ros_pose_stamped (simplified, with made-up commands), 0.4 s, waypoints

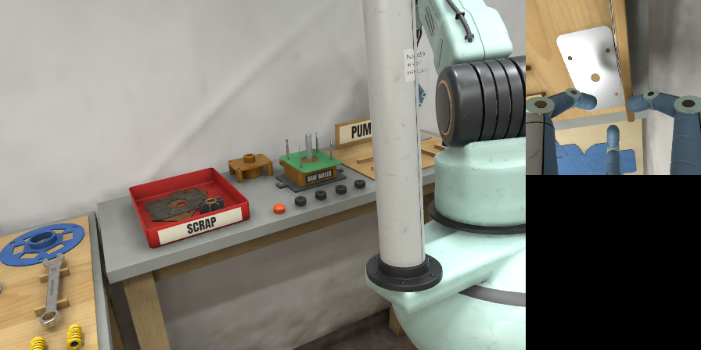R 531 -363 74, 2 -6 -100, 77 -64 5, 46, tips 0 -32 132, 26 13 129, -28 16 132. Base. Camera -411 515 408, 86 -35 -38, -41 -91 -9
pose: {position: {x: 0.5310, y: -0.3628, z: 0.0743}, orientation: {x: 0.904, y: 0.425, z: -0.006, w: 0.031}}
gripper: {position: 0.0461}
thumb: {thumb_x: 0.0000, thumb_y: -0.0322, thumb_z: 0.1322}
index: {index_x: 0.0258, index_y: 0.0132, index_z: 0.1285}
middle: {middle_x: -0.0278, middle_y: 0.0156, middle_z: 0.1322}
base: {forward: 0.0000, left: 0.0000, turn_left: 0.000}

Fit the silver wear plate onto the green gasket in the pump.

pose: {position: {x: 0.5087, y: -0.3637, z: 0.0843}, orientation: {x: 0.986, y: 0.166, z: -0.016, w: 0.026}}
gripper: {position: 0.0516}
thumb: {thumb_x: 0.0000, thumb_y: -0.0317, thumb_z: 0.1325}
index: {index_x: 0.0302, index_y: 0.0224, index_z: 0.1407}
middle: {middle_x: -0.0273, middle_y: 0.0164, middle_z: 0.1320}
base: {forward: 0.0000, left: -0.0001, turn_left: 0.000}
